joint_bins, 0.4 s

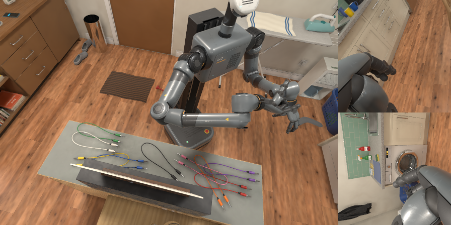R joints 38 64 -21 116 -63 40 -76, 483 -11 514, -10 96 28, 67 27 -69, 71, tips 17 -13 122, 29 105 124, 6 44 75, -13 40 67. L joints 9 17 -17 125 4 -93 26, 524 188 164, 0 0 -100, -100 0 0, 96, tips 17 13 122, 29 -106 123, 6 -107 125, -18 -107 121. Torso joints 714. Base. Camera 608 -681 1076, -43 30 -85, 50 86 5

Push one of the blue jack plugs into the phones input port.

101 108 125 145 171 36 240 188 128 128 128 128 128 128 128 128 128 128 128 128 128 128 128 128 128 128 128 255 128 128 128 128 128 128 128 128 128 128 128 128 128 128 128 128
